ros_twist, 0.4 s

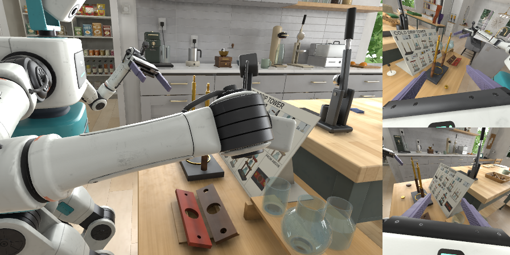R 516 -401 270, 56 74 -36, 78 -62 -6, 97. L 404 176 271, 26 -89 -37, -83 -41 39, 128. Base. Camera 246 -810 448, 29 89 -35, 95 -30 3

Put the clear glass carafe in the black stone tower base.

right_twist: {linear: {x: 0.115, y: -0.046, z: -0.028}, angular: {x: -0.14, y: 0.33, z: -0.63}}
right_gripper: {position: 0.082}
left_twist: {linear: {x: 0.000, y: 0.000, z: 0.000}, angular: {x: 0.00, y: 0.00, z: 0.00}}
left_gripper: {position: 0.128}
cmd_vel: {linear: {x: 0.000, y: 0.000}, angular: {z: 0.000}}
